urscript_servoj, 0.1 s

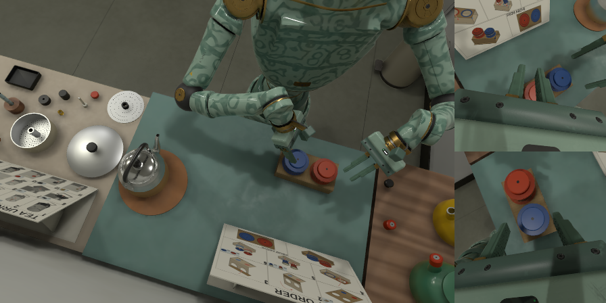R joints 50 31 -48 130 88 -107 -135, 420 -45 168, 27 49 -83, 88 -47 0, 75. L joints 56 36 -40 118 -142 91 -25, 512 82 233, 38 -61 -70, -85 -53 0, 19. Torso joints 298. Base. Camera 743 -295 1019, -34 4 -94, -2 100 5
servoj([0.8765, 0.5452, -0.8443, 2.2619, 1.5436, -1.8630, -2.3570]) # right
rq_move(82) # right
servoj([0.9841, 0.6308, -0.6947, 2.0603, -2.4769, 1.5944, -0.4438]) # left
rq_move(212) # left
set_torso([0.298])
set_base([0.000, 0.000, 0.0000])

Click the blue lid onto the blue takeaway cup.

servoj([0.9509, 0.5868, -0.8331, 2.3036, 1.6497, -1.8928, -2.2925]) # right
